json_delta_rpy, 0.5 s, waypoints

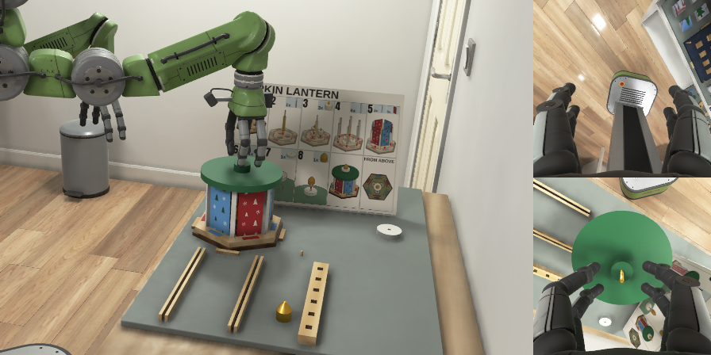R 517 -300 193, 0 0 -100, 18 98 0, 58, tips 19 -37 147, 18 37 147, -18 37 147, -18 -37 147. L 345 171 124, 0 0 -100, 20 -98 0, 126, tips 18 74 147, 18 -74 147, -18 -74 147, -18 74 147. Base. Camera -94 -1422 657, 48 80 -37, 87 -49 7

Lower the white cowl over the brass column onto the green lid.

{"right": {"position": {"x": 52.5, "y": -44.0, "z": 18.8}, "rotation": {"roll": 0.0, "pitch": 0.6, "yaw": 0.6}, "grip": 0.55, "thumb": {"thumb_x": 0.0, "thumb_y": -5.1, "thumb_z": -0.1}, "index": {"index_x": 0.0, "index_y": 6.2, "index_z": -0.1}, "middle": {"middle_x": 0.0, "middle_y": 6.0, "middle_z": -0.1}, "ring": {"ring_x": 0.0, "ring_y": -6.0, "ring_z": -0.1}}, "left": {"position": {"x": 1.0, "y": -0.6, "z": -0.3}, "rotation": {"roll": -0.1, "pitch": -0.1, "yaw": -0.3}}, "base": {"forward": -0.4, "left": 0.4, "turn_left": 0.0}}
